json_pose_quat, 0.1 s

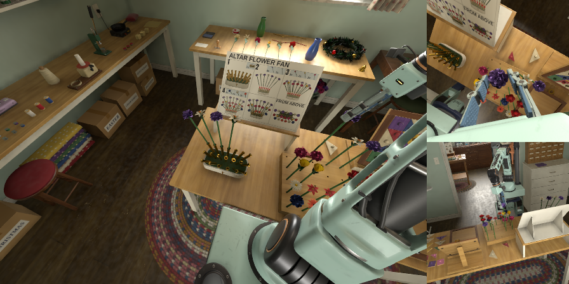R 509 -181 397, 8 18 -98, 70 -71 -7, 51. Base. Camera -12 157 787, 54 18 -82, 32 -95 0
{"arm": {"position": [0.509, -0.181, 0.397], "rotation": [0.068, -0.923, -0.373, -0.073], "gripper": 0.051}, "base": [0.000, 0.000, 0.000]}

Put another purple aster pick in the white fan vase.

{"arm": {"position": [0.518, -0.131, 0.397], "rotation": [0.073, -0.914, -0.392, -0.071], "gripper": 0.042}}
